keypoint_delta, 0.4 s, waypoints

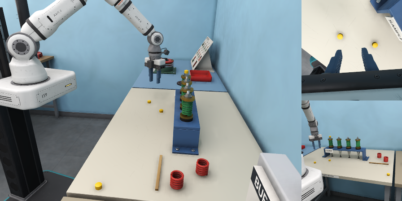R 24 357 1165, 0 100 -1, 73 0 -69, 42. Base. Camera 507, 0 38 92, 100 -1 0

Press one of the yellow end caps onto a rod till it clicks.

R472601532496499496502500503 B500500500
